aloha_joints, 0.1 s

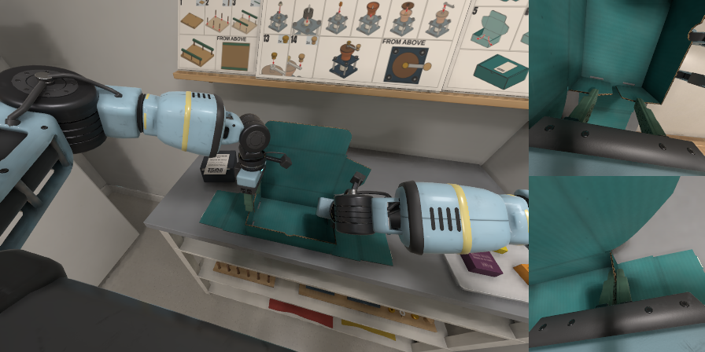R joints 113 27 -113 111 41 -71 101, 546 -99 57, 64 -1 -77, -2 -100 0, 2. L joints 125 26 -116 91 107 -73 -31, 505 137 89, -9 0 -100, -100 0 9, 65. Torso joints 449. Base. Head 14 44. Camera 168 20 517, 70 17 -69, 24 -97 0
[2.183, 0.457, -2.028, 1.596, 1.865, -1.269, -0.549, 0.59, 1.977, 0.469, -1.974, 1.935, 0.716, -1.242, 1.764, 0.02, 0.449, 0.000, 0.000, 0.000, 0.242, 0.761]

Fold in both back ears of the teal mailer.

[2.174, 0.454, -2.038, 1.601, 1.838, -1.248, -0.536, 0.52, 1.981, 0.468, -1.970, 1.922, 0.742, -1.236, 1.743, 0.24, 0.448, 0.000, 0.000, 0.000, 0.239, 0.761]
